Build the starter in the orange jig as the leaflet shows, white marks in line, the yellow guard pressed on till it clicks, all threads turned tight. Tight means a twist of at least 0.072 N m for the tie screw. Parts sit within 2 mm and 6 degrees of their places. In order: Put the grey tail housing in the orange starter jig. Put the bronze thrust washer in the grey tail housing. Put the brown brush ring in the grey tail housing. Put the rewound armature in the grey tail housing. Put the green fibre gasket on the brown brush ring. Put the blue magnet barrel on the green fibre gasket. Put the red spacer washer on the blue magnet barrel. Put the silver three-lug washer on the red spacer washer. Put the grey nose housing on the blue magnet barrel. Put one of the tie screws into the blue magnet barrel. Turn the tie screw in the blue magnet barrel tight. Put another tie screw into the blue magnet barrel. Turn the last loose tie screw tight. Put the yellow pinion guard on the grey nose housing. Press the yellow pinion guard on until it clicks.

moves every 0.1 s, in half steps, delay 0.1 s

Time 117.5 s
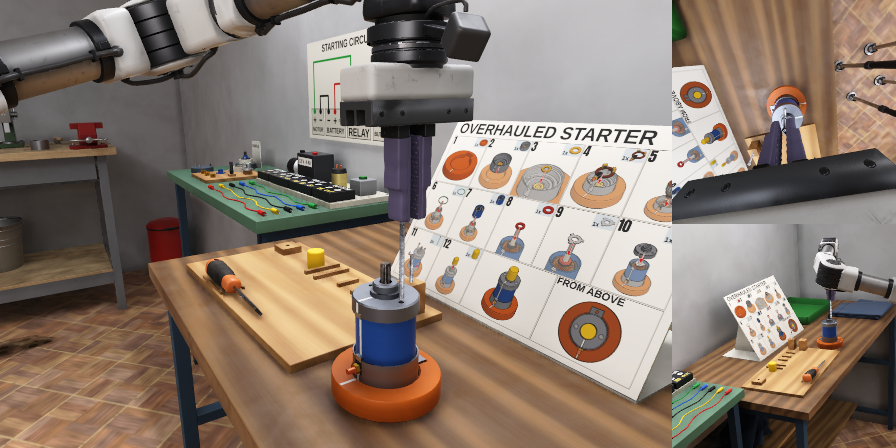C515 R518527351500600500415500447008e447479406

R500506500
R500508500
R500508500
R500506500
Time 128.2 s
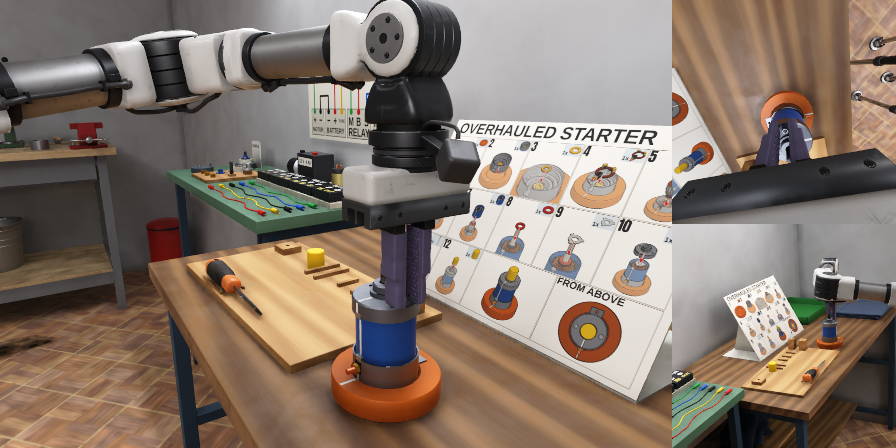C515 R518548351500600500427500432013e448488407

R505500504500400500487
R502498504500442500500
R502498501500478500500
hold
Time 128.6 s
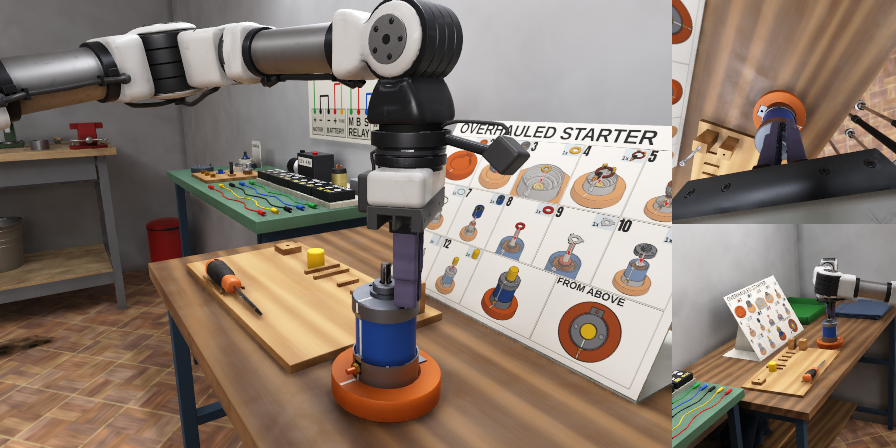C515 R519548351500600500467500406008e448486407

hold
R498498499500550500500
R498498496500596500500
R495498496501624498500
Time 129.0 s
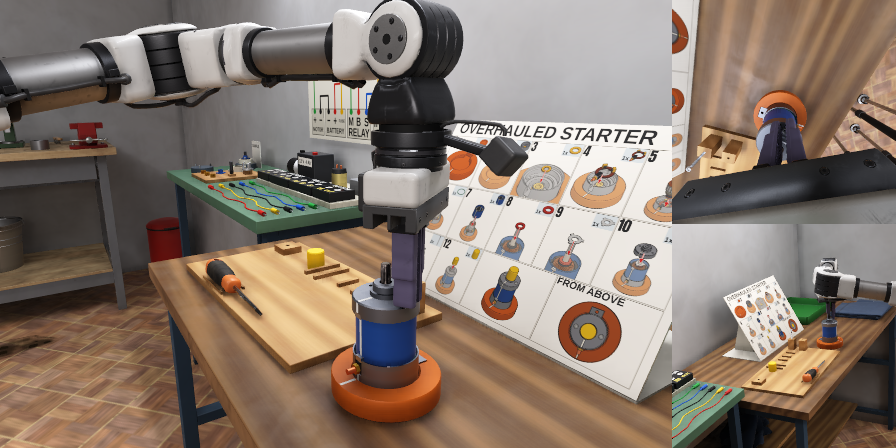C515 R518548351499600500431500427008e448488407

R495498496501624498500
R494498498501626498500
R493498499500618500510
R496498499500580500505
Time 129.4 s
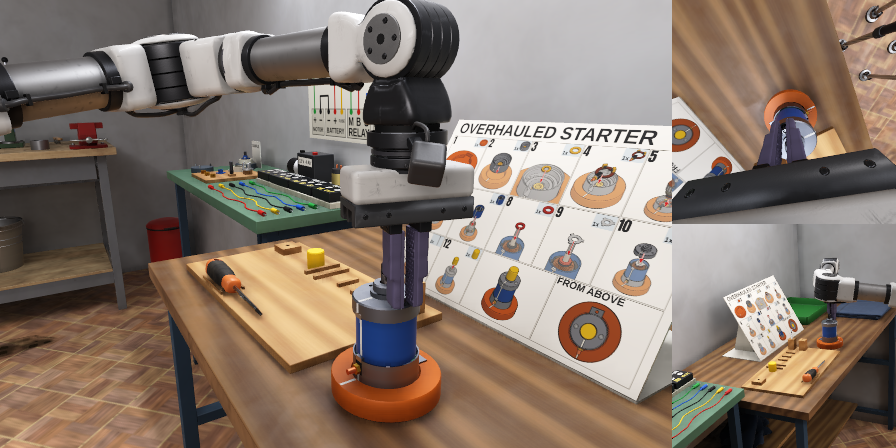C515 R517548350500600500400500502008e448490408

R497498500500530500500
R503498500500462500500e500500500
R504498501500408500500
R507500501499380502500
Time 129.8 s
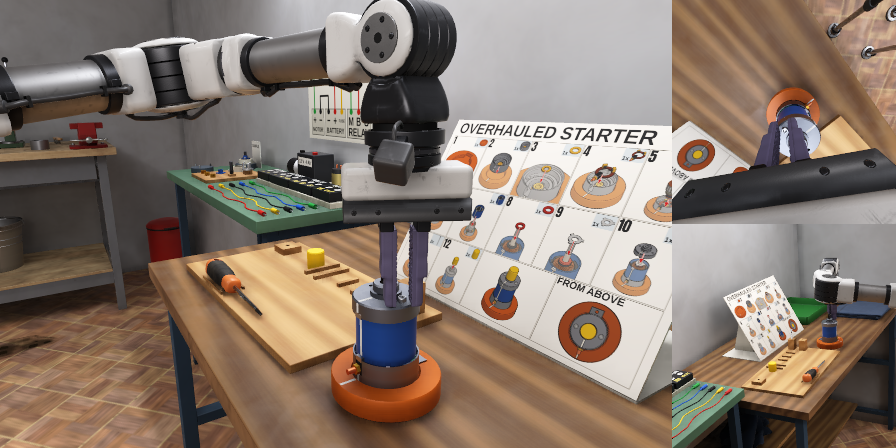C515 R518548350500600500405500469013e448491408

R506502502499376502500
R505500504499376502500
R503500505500382500487
R502500504500420500500
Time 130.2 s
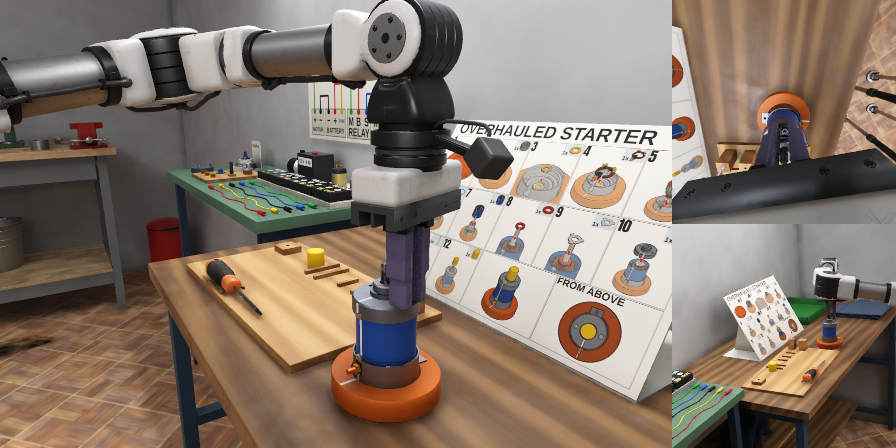C515 R519548351500600500451500413008e448487407

R500500503500470500500
R498500499500538500500
R498500496500590500500
R495500496500618500500
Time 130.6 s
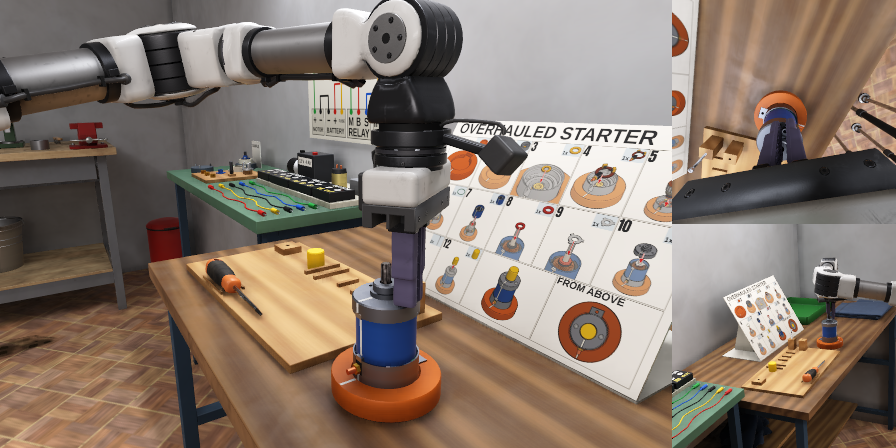C515 R519548351500600500439500421008e448487407

R495500496501624498500
R494500498501626498500
R493500499501618498510
R494500500500580500505
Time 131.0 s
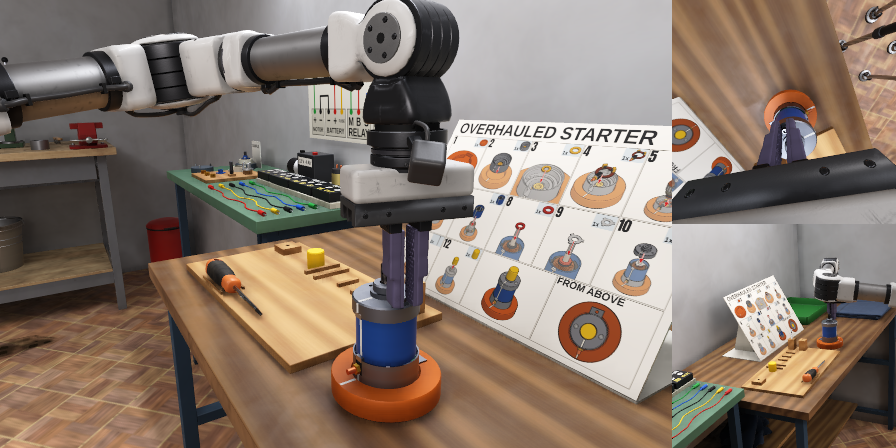C515 R517548350500600500400500501008e448490408

R497500500500530500500
R503500500500462500500e505504497
R506500500500410500500
R507500501499380502500
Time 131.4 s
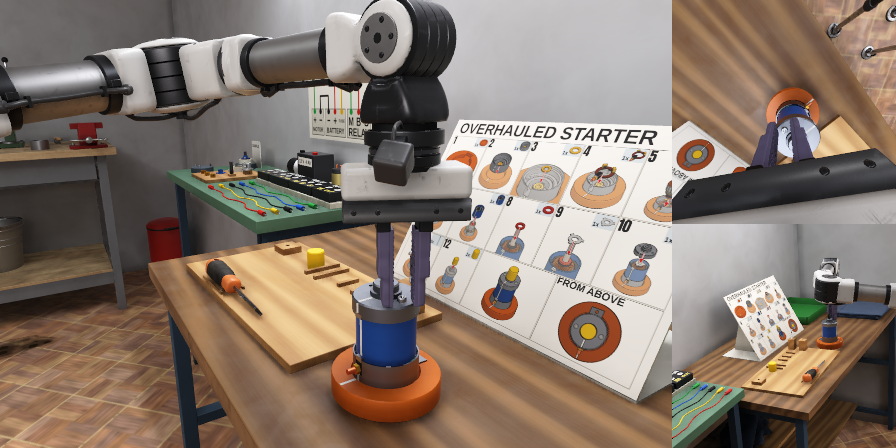C515 R518548350500600500405500469013e448491408

R506500502499374502500
R505500504499374502500
R503500505500382500487
R503500505500420500500
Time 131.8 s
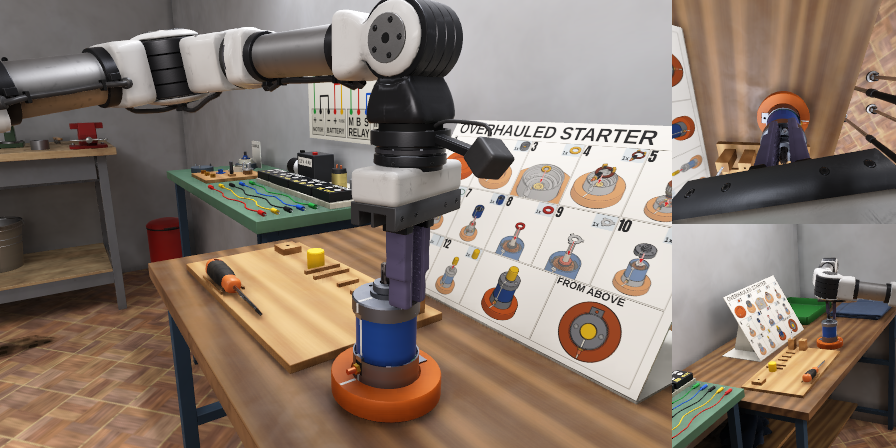C515 R519548351500600500451500413008e448488407

R500500503500470500500
R498500499500538500500
R498500496500592500500
R495500496501620498500
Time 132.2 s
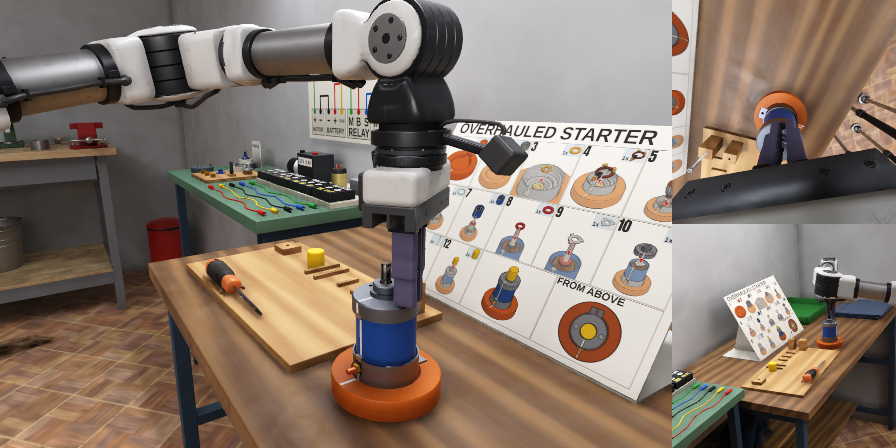C515 R518548351500600500431500428008e448488407

R495500496501624498500
R494500498501624498500
R493500499503618500510
R496500502500580500505
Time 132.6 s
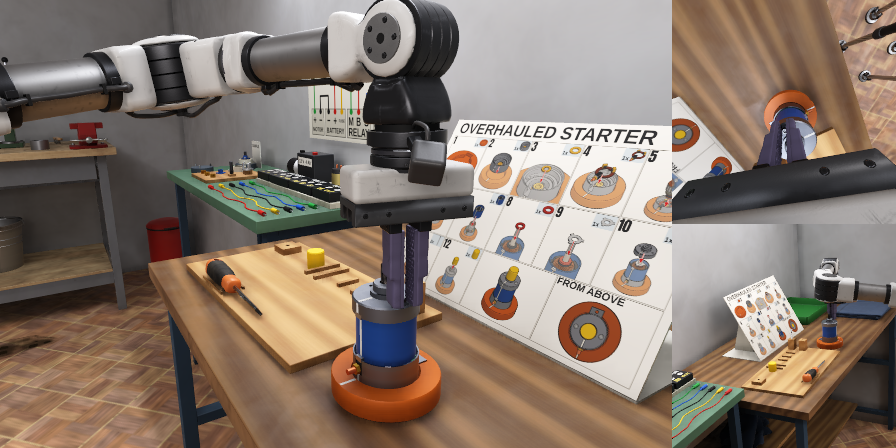C515 R517548350500600500400500501008e448491408

R499500502500530500500
R502500501500462500500
R506500500500410500500
R507500501499380502500e504492495
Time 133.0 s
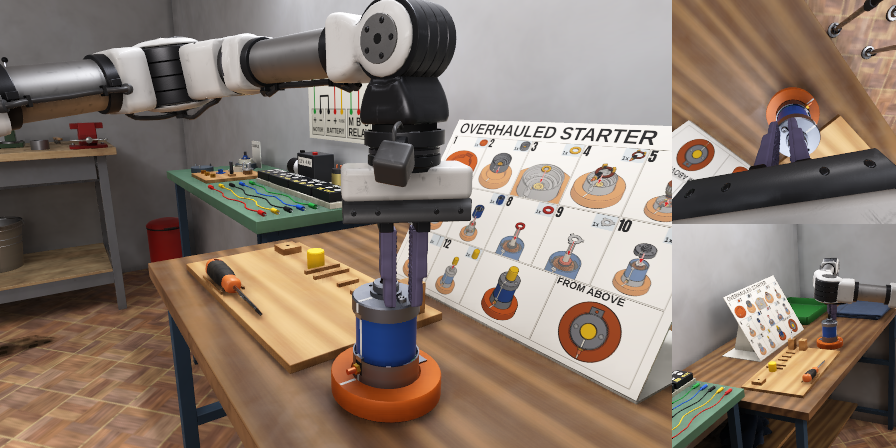C515 R518548350500600500405500469013e448490408

R506500502499376502500
R505500504499374502500
R505500504500382500487
R503500503500420500500
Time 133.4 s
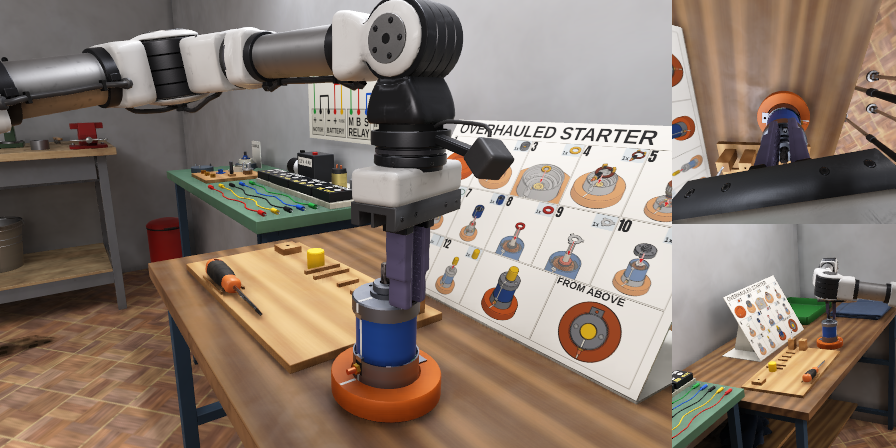C515 R519548351500600500458500409013e448488407

R500500503500470500500
R498500499500538500500
R497500497500590500500
R495500496500620500500
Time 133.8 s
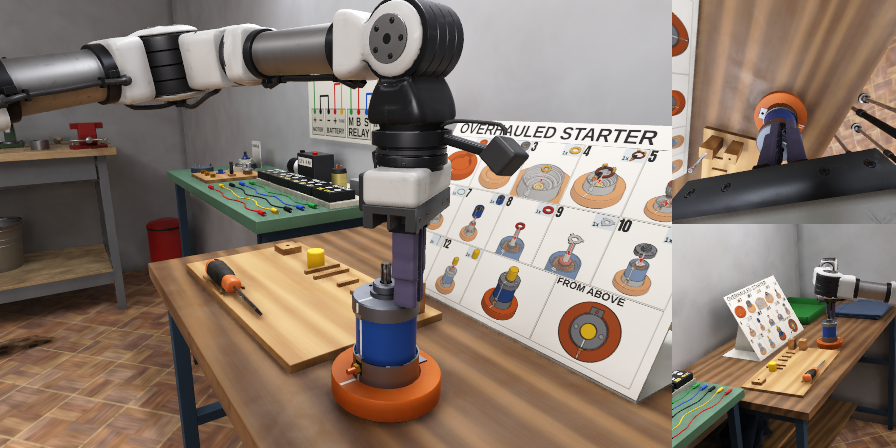C515 R518548351500600500431500427008e448488407

R494500498501626498500
R494500498501626498500
R493500499501618498510
R496500502500580500505
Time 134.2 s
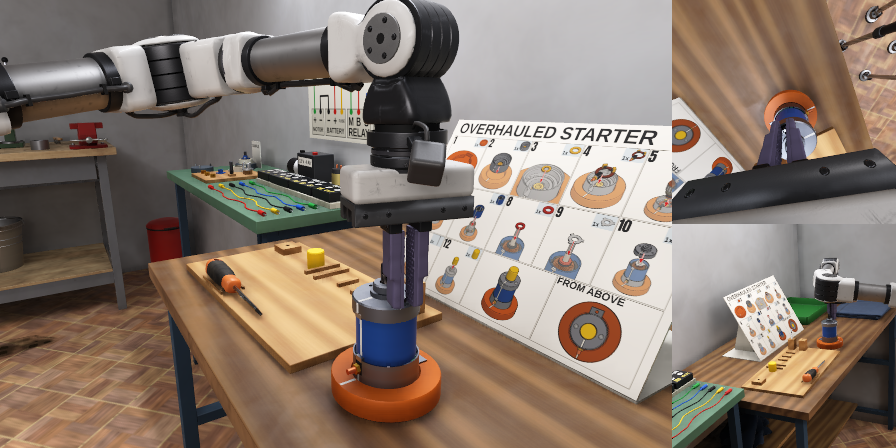C515 R517548350500600500400500502008e448491408

R499500502500530500500
R502500501502462501500
R506500500502408501500
R507500501499380502500e504492495
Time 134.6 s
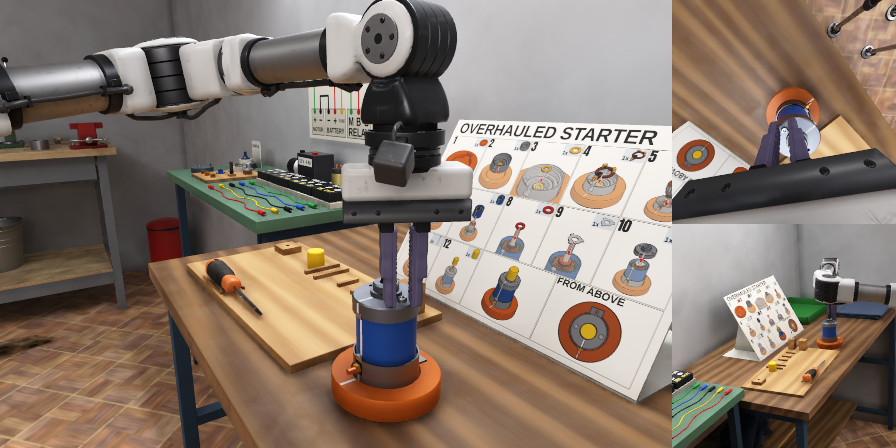C515 R518548350500600500402500480013e448490408

R506498502497374500500
R505500504500374500500
R503500505500382500487
R503500503500420500500
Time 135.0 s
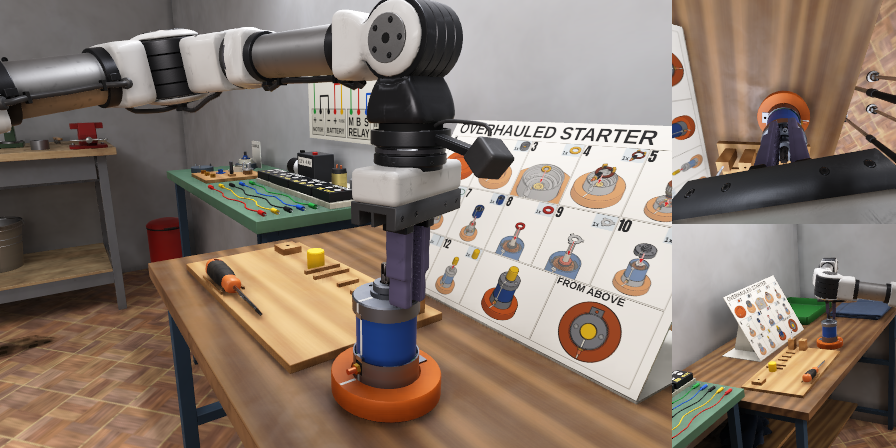C515 R519548351500600500451500413008e448487407

R502500501500462500500
R502500501500490500500
hold
hold
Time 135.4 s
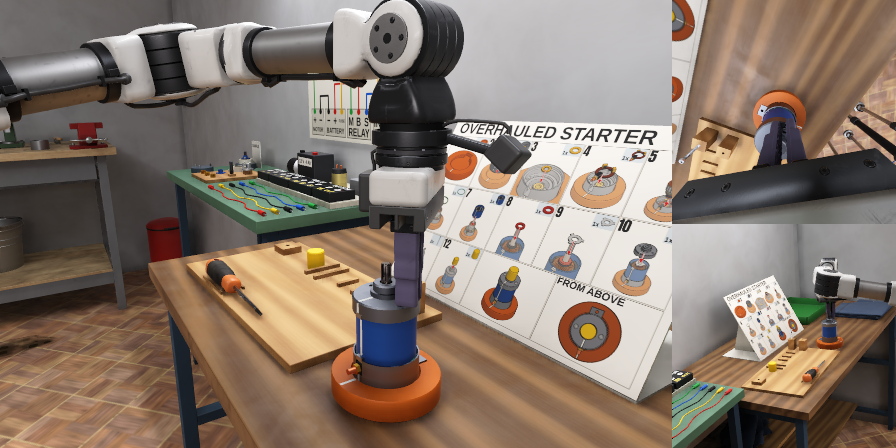C515 R519548351500600500467500406008e448487407

R500500497500550500500
R497500495500598500500
R494500495500624500500
R494500495500624500500
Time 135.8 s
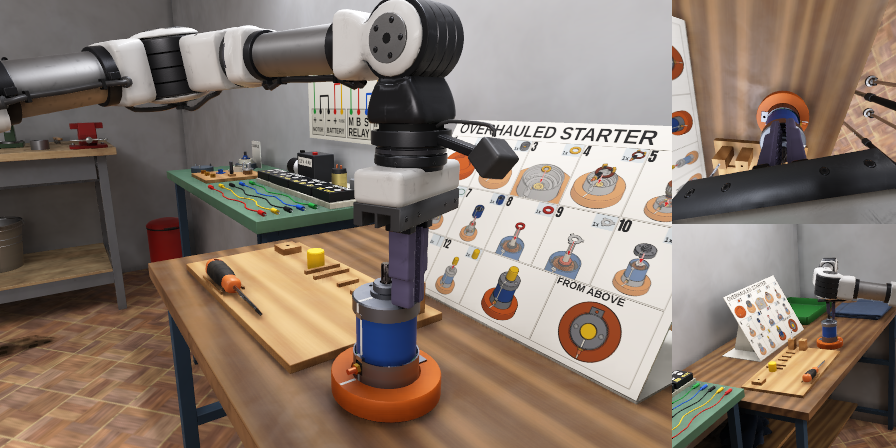C515 R518548351500600500417500444008e448489407

R493500496500624500500
R493500499501618498510
R496500499500580500505
R497500500500530500500
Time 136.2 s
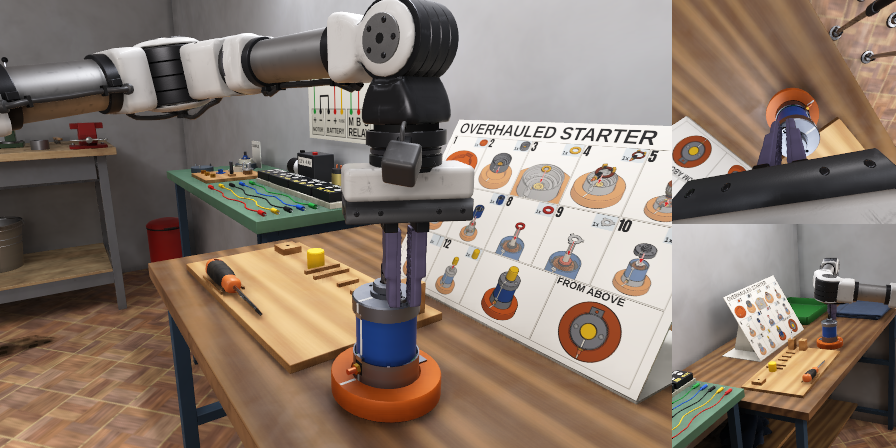C515 R517548350500600500400500508008e448491408

R501500498499462502500
R504500501499410502500
R507500501499380502500e503492497
R506500502500374500500
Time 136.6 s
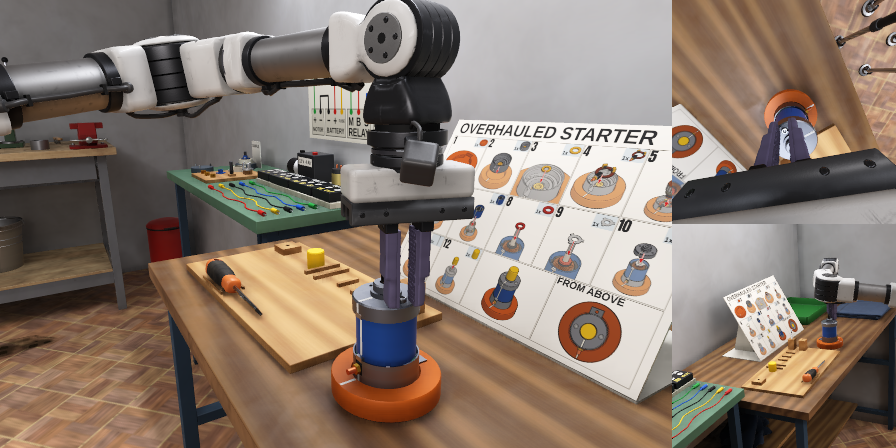C515 R518548350499600500414499450013e448490407

R505500504500374500500
R505500507500382500487
R503500505500420500500
R502500501500470500500
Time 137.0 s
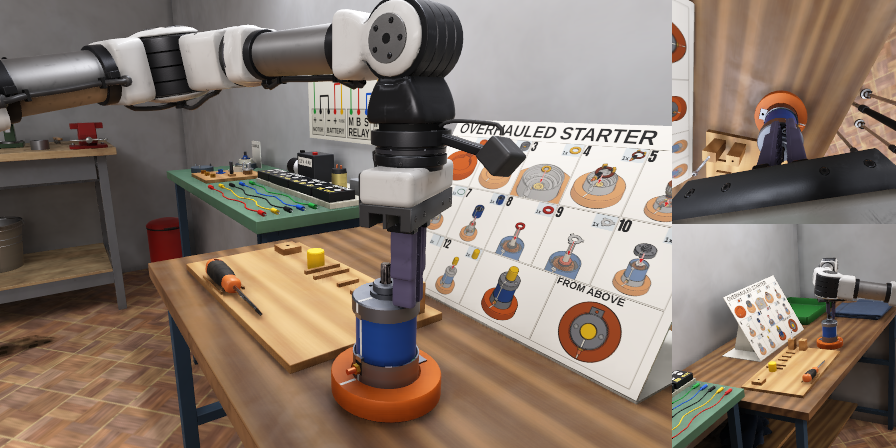C515 R519548351500600500462500408008e448487407

R498500499500538500500
R498500496500592500500
R495500496501620498500
R495500496501624498500
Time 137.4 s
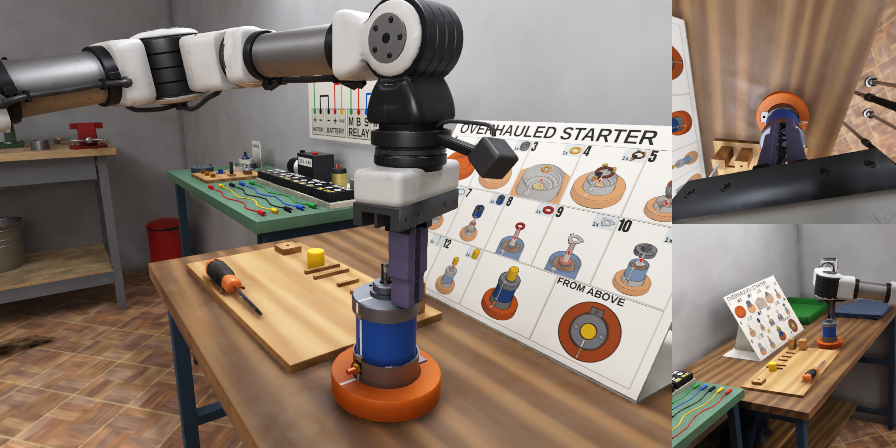C515 R518548351500600500417500444008e448489407

R494500498500624500500
R493500499500618500510
R496500499500580500505
R497500500500530500500
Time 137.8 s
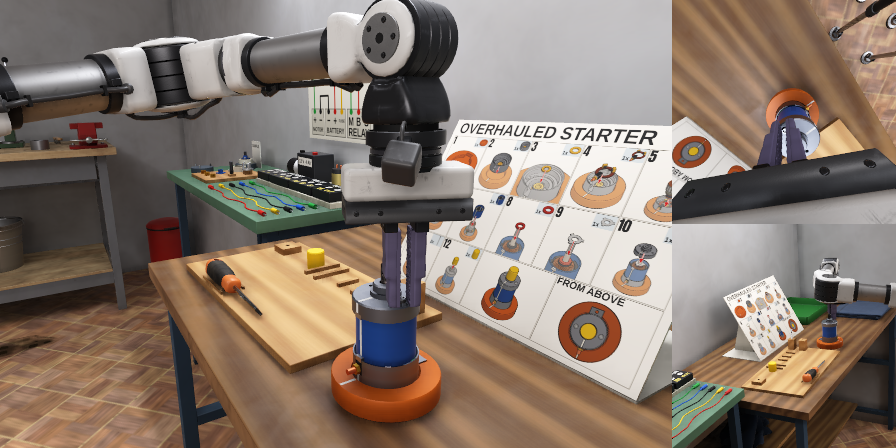C515 R517548350500600500400500506008e448491408

R503500500500462500500
R504500501500410500500e503496497
R507500501499380502500
R506500502499376502500
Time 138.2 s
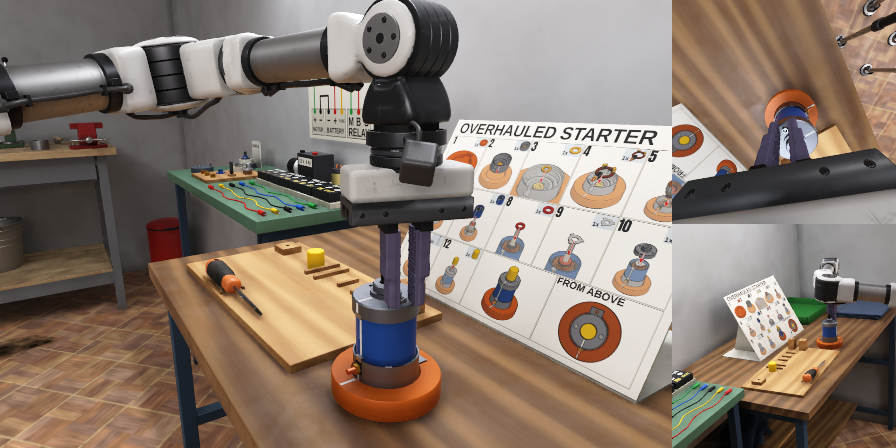C515 R518548350500600500409500459013e448491408

R505498504499374502500
R503498505500382500487
R503500505500420500500
R502500501500470500500
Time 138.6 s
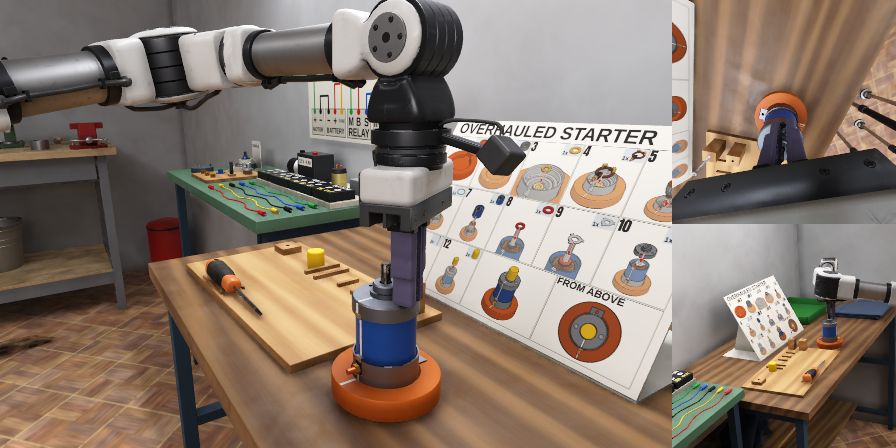C515 R519548351500600500462500408008e448487407

R498500499500538500500
R498500496501592498500
R495500496501620498500
R495500496501624498500
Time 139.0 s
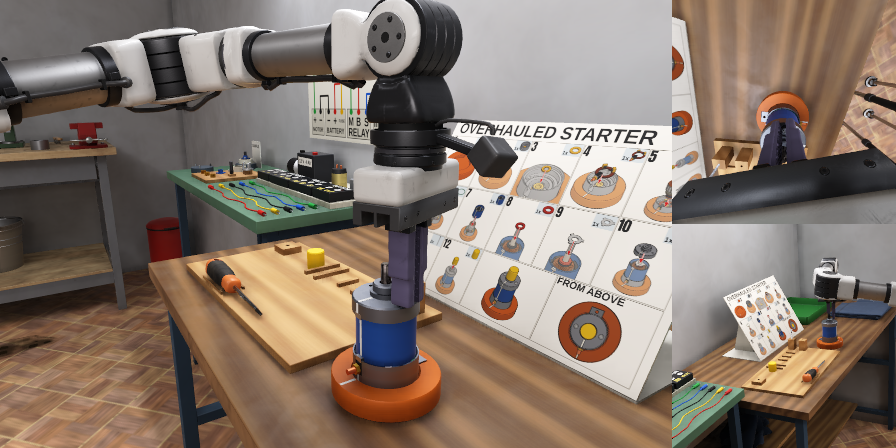C515 R518548351500600500423500436008e448489407

R494500498500624500500
R493500499500618500510
R496500499500580500505
R499500502500530500500
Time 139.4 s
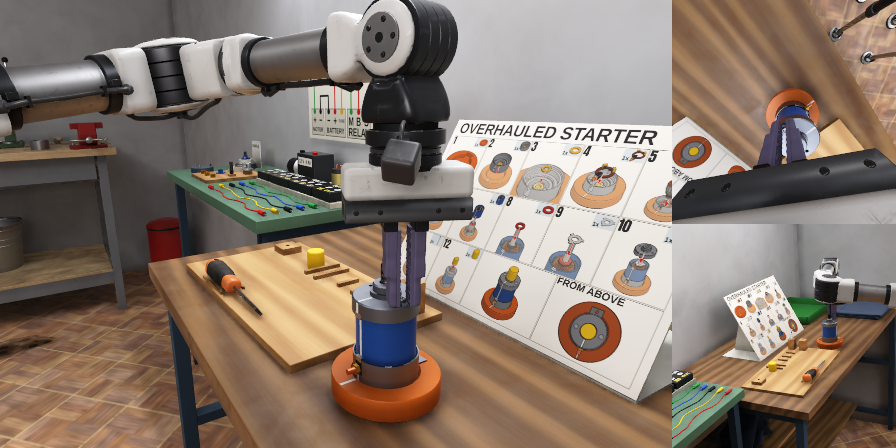C515 R517548350500600500400500508008e448491408

R503500500500462500500
R504500501500410500500e503494497
R507500501499380502500
R506500502499374502500
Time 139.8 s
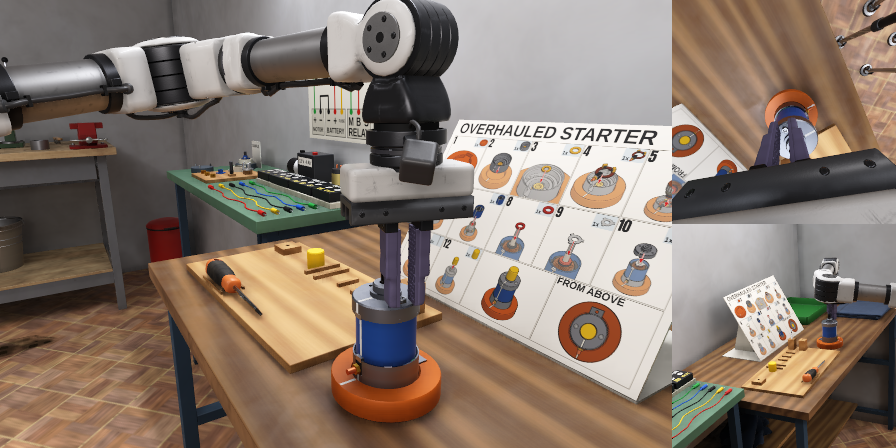C515 R518548351500600499414499449013e448490408

R505500504499374502500
R503500505500382500487
R503500505500420500500
R502500501500470500500
